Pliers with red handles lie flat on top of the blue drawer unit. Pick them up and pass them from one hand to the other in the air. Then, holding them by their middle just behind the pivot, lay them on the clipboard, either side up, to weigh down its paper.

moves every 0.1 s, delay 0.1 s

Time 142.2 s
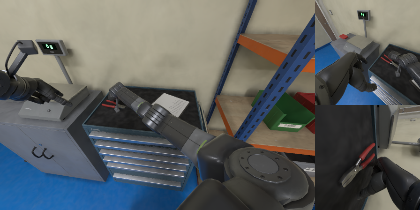C539 R433623422524568569403517517067t515491624i515603625m506543575r490540567l478539560e501582332 L414562338533586539576500435050t515498624i516409626m506457575r490460566l479461560e387566244

R502497475
R504497473
R505499471
R506499472
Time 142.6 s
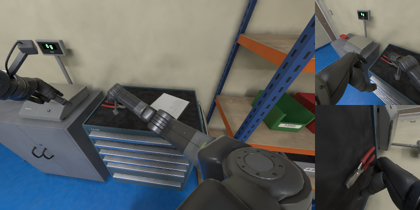C539 R434622413525569568403518517067t515491624i514603624m506543575r490540567l478539560e508592331 L414562338534586539576500435050t515498624i516409626m506457575r490460566l479461560e387566244

R506499475
R506499478
R504500486i502499501
hold
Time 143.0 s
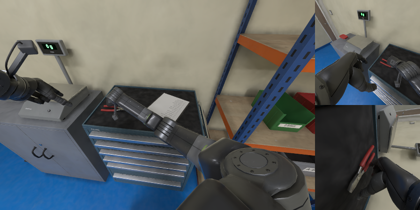C539 R436622404525569568403518517067t515491624i514603624m506543575r490540567l478539560e512598329 L414562338533586539576500435050t515498624i516409626m506457575r490460566l479461560e387566244

R501499498
hold
R501499499500499500500
Ri502499501
hold
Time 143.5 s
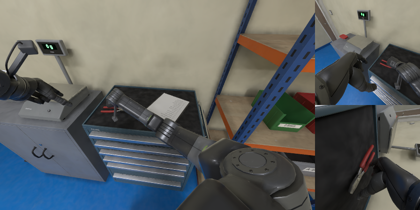C539 R436622403524569568403518517067t515491624i515603625m506543575r490540567l478539560e513598329 L414562338533586539576500435050t515498624i516409626m506457575r490460566l479461560e387566244

R500499495
R501500487
R502500479
R504500475
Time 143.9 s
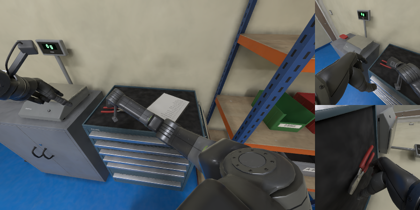C539 R436622401524569569403517517066t515491624i515601625m506543575r490540567l478539560e514600328 L414562338534586539576500435050t515498624i516409626m506457575r490460566l479461560e388566244

R505500474
R507500474i502501500
R508500475
R509500477i503501500
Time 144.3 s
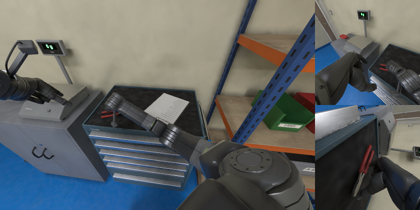C539 R438622392524569569403517517067t515491624i515602625m506543575r490540567l478539560e518605326 L414562338533586539576500435050t515498624i516409626m506457575r490460566l479461560e387566245

R508494483
R507482491
R509468502
R515455511i499500500
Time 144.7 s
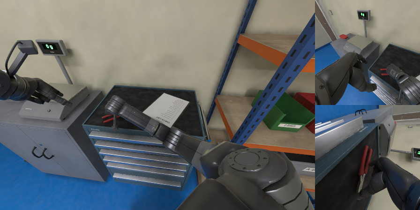C539 R441619387524569569403518516067t515491624i518602625m506543575r490540567l478539560e520605327 L414562338533586539576500435050t515498624i516409626m506457575r490460566l479461560e387566245

R523453518t500507500i498495500
R531456523t500513500i498489500
R535463525t500512500i499488500
R536470526t499504500i499496500m500500499r500500499l500500499
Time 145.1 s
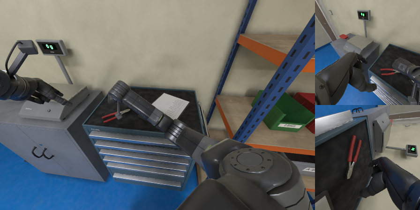C539 R450602394524569569403518516053t515500624i516593626m506543575r490540567l478539560e525598333 L414562338534586539576500435050t515498624i516409626m506457575r490460566l479461560e387566245

R531480522t500516500i500484500m500500497r500500497l500500498
R524487518t500504500i500498500m500500499r500500499l501500500
R515493511t501513500i501490500m500500499r500500499l501500499
R507496504t500494500i500506500m500500502r500500501l500500501
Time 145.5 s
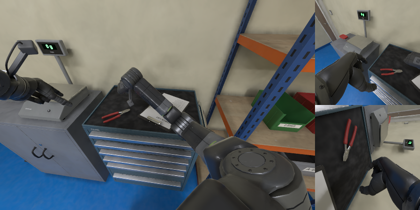C539 R460595403524569568403518516038t515511625i515583626m506543573r490540565l479539559e530595336 L414562338533586539576500435050t515498624i516409626m506457575r490460566l479461560e387566244

Rr500500501
Rm500500501
R500499499
R500498498 L501500499t500499500
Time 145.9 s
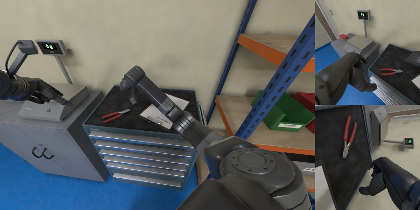C539 R462595404524569568403518516045t515506625i515587626m506543574r490540566l478539560e531595337 L414562338533586539576500435050t515498624i516409626m506457575r490460566l479461560e387566244

R498494495501502503500 L503508505500501500500
R497487492501504507500 L505518512500502501500
R495481488501505512500 L507529522500504501500
R495477486500506516500 L509536530501505501500
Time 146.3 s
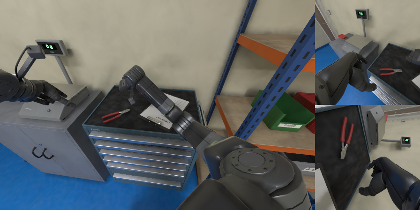C539 R460591401522570568403510520045t515505625i515588626m506543574r490540566l478539560e530596336 L415568343534586538574501433050t515497624i516409626m506457575r490460566l479461560e389569246

R495477486499506518500 L510539536501507501500
R496479487498506518500 L511539538501508501500
R496481488496505518500 L511538540500508501500
R496483489494505518500 L511539540500508501500
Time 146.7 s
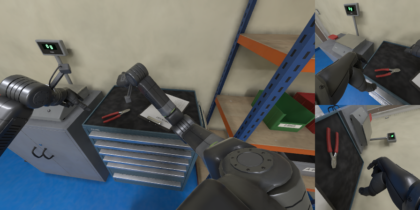C539 R458584396509576565405488528045t515505625i515588626m506543574r490540566l478539560e529599334 L419583357537586535567501426050t515497624i516409626m506457575r490460566l479461560e396575253

R497484490492505517500 L510540539500508500500
R497487491491505516500 L510542537501508499500
R497488491490505516500 L510544533501507499500e528505520
R498490492490505515500 L511545529501506499500e527501519
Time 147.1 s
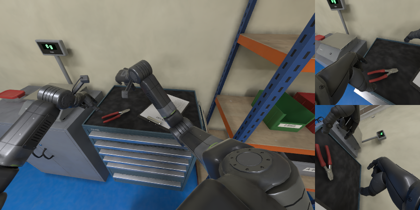C539 R456579393495583555412471537045t515505625i515588626m506543574r490540566l478539560e526601332 L423599372541586530559500419050t515497624i516409626m506457575r490460566l479461560e407577261

R498491493490505513500 L510544522500504499500e522497516
R499492495491505511500 L509539516500503499500e519495513
R499494495493504509500 L506530509e513496509
R499495496495503506500 L504521505e510496506
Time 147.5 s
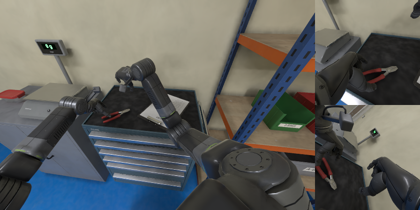C539 R456576391485588545420462546045t515505625i515588626m506543574r490540566l478539560e523602330 L427615379543586528555499416050t515497624i516409626m506457575r490460566l479461560e414576266

L501512501
hold
hold
hold
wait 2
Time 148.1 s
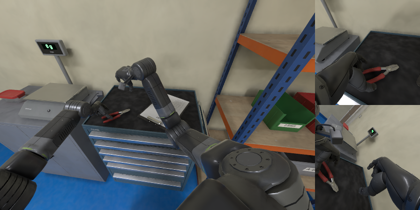C539 R455576391483589543421462548045t515505625i515588626m506543574r490540566l478539560e523602330 L427618380543586528555500416050t515497624i516409626m506457575r490460566l479461560e415576267

R499498498 L500498497
hold
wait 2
R500498498499501502500 L501506498
R500497498497501504500 L501514497e502501501
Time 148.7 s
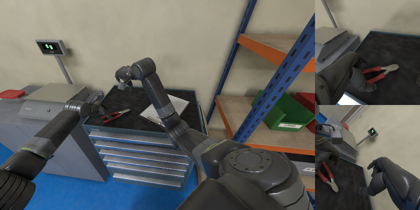C539 R455576390483589543421462548045t515505625i515588626m506543574r490540566l478539560e522602330 L427618380543586528555500416050t515497624i516409626m506457575r490460566l479461560e415576266

R500496497495502506500 L501518497e502501500
R500496496494503506500 L500515497t500496500i500501499e502500501
R500496496493504507500 L500508498501500500500t500491500i500507499
R500496496492505508500 Lt500487500i500511500
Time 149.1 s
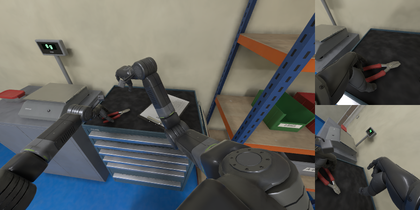C539 R455575390478590538426460553045t515505625i515588626m506543574r490540566l478539560e521602329 L427625380543586528555500416047t515495624i516410625m506457575r490460566l479461560e415576266

R499497496491505509500 Lt499488500i499513500
R499497496491505508500 Lt499489500i499513500
R499497496492505508500 Lt499500500i500502500
R499497496492506508500 Lt500490499i501511499m500500498r500500498l500500498
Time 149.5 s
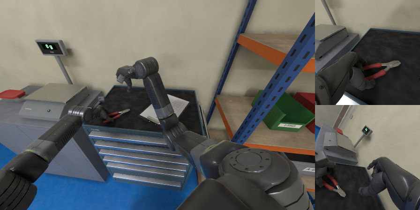C539 R455575389470591528434459563045t515505625i515588626m506543574r490540566l478539560e518603328 L427625380543585529555500416032t516486624i514421625m506457575r490460566l479461560e415577266

R499498496491506508500 Lt501478496i503521496m500500497r500500497l501500497
R500498496491506508500e498501498 Lt501472494i503527494m500500497
R500499496491506508500e504500501 Lm500500497r500500497l501499497
R500500496491506507500e504501500 Lt501470493i503529493m500500497r500500497
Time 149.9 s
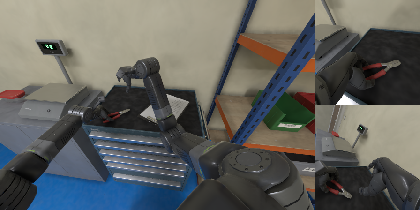C539 R454574387462590520444460572045t515505625i515588626m506543574r490540566l478539560e517604327 L427625380543585529555500416030t516485624i515422625m506457572r490460564l479461557e415577266

R500501497491506507500e500503498 L500500498m500500497r500500497l500500498
R499501496492506508500e501504498 L500498498m500500497r500500497l500500498
R500502496492506508500e506504499 L500488498m500500497l500500498e496492501
R500502496492506507500e505504498 L501474498m500500497r500499497l500499498e492482501
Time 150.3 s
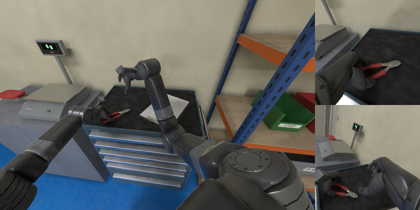C539 R454575386454588513454464581045t515505625i515588626m506543574r490540566l478539560e518605326 L427625380543586529555500416030t516484624i516422625m506457568r490460560l479460554e414576266

R501502495491506507500 L503456499504503501500e485473500
R500503494491506507500 L505446498507507501500i503529492m501500497l500499498e481472495
R500503495492506507500e502505496 L506445498511511501500t504470493m500499498r499499498e482478493
R499504496493506506500e508504500 L507449498513514501500
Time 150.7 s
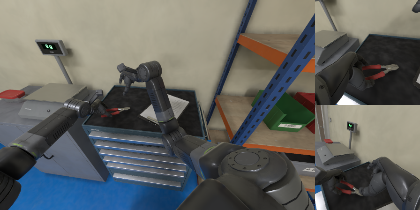C539 R454577384447584507464470588045t515505625i515588626m506543574r490540566l478539560e518607324 L429609380544585531550506414030t514484624i516422625m506456564r490459558l478459552e408566264

R500504497494505505500e508503500 L508459498513514501500
R500505497495504504500 L508467499512512501500t505470493m500499499r500498499l500499499
R499505497497502503500 L506477499509509501500
R498507497 L504484498507507500500
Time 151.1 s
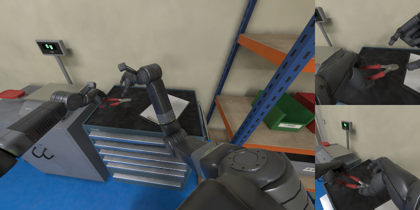C539 R453579384442581504471475592045t515505625i515588626m506543574r490540566l478539560e520609323 L432595380548580536535521409031t515484624i516422625m506455563r490458556l478458551e404565262

R498505498 L502491498504504500500
hold
hold
hold
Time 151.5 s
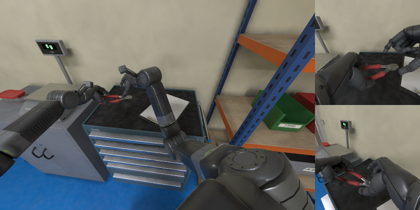C539 R453581384441581504471475593045t515505625i515588626m506543574r490540566l478539560e520610322 L433592381549579538530525408031t515485624i516423625m506455563r490457556l478458551e404566262

R494506498498502499500
R489513498496503498500e500500500
R484520498496503498500e504501501
R485521499497502498500e505502500
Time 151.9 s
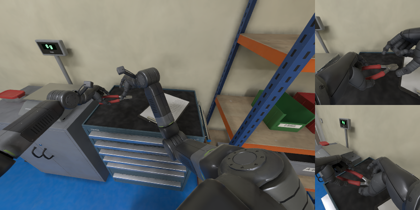C539 R450584384443582502473479594045t515505625i515588626m506543574r490540566l478539560e521610322 L433592381549579538530525408031t515485624i516423625m506455563r490457556l478458551e404566262

R487519499
R490513499t500502500i500499500
R492510499t500508500i500494500 L500498497
R493508498t500511500i500490500
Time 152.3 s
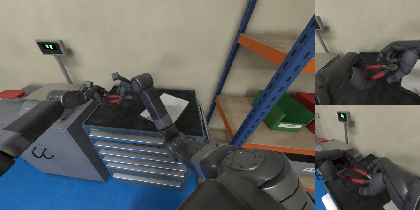C539 R446591384444583501474481595044t515506625i515587626m506543574r490540566l478539560e521611321 L433592381549579538530525408031t515485624i516423625m506455563r490457556l478458551e404566262

R495505498t500510500i500490500
Rt500509500i500490500
Rt500509500i500496500
Rt500501500i500497499
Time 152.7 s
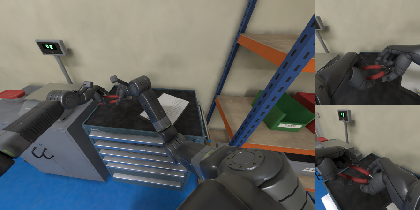C539 R444593384444583501474481595028t515518625i515577626m506543574r490540566l478539560e520612320 L433592380549579538530525408031t515485624i516423625m506455563r490457556l478458551e404566262

Rt501507498i501487497m500500499r500500499l501500499
Rt501518495i502476494m500500497r500500497l501500497
Rt502527493i504470492
Ri504472492m500500497r500500497 Lt503484498i501515498
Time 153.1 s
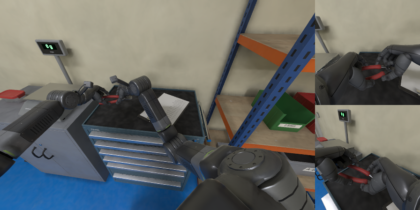C539 R444593384444583501474481595026t515518624i515575625m506543572r490540564l479540558e520612320 L433592380549579538530525408031t515485624i516423625m506455563r490457556l478458551e404566262

Rt502528493i504471492m500500497r500500497l501500498 Lt501500500i499500500
Rm500500497l501500498 Lt500501500i500499500
Rm500500497r500500497l500500498 Lt500501500i500498500
Rm500500497r500500497l500500498 Lt501500500i501498500
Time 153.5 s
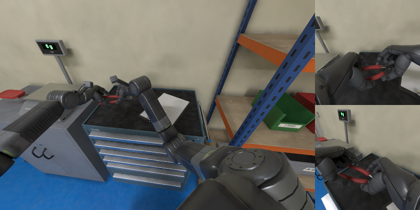C539 R444593384444583501474481595026t515518624i516574625m506543569r490540561l479540555e520612320 L433592380549579538530525408035t514488625i515422625m506455563r490457556l478458551e404566262

Lt501501500i500497500
Rt502529492m500500497r500501497l500501498 Lt501504500i500496500m500501504r500502504l500502503
Lt501503500m500502507r500501504l500501503
Lt500501500m500502507r500502507l501502506
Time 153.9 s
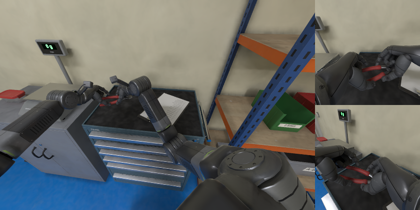C539 R444594384444583501474481595026t514518624i516574625m506544565r490540558l479540553e520612320 L433592380549578538530525408039t515491625i516418625m506456565r490458558l478459552e404566262

Rt504529492m500501498r500501499l500501499 Lm500500506l501501503
L498495496t500505500i500493500m500500505r500500504l500500502
L492486491t500507500i500492500r500500502l500500502
Rt505529492r499502499 L486475485m500500502r500500502
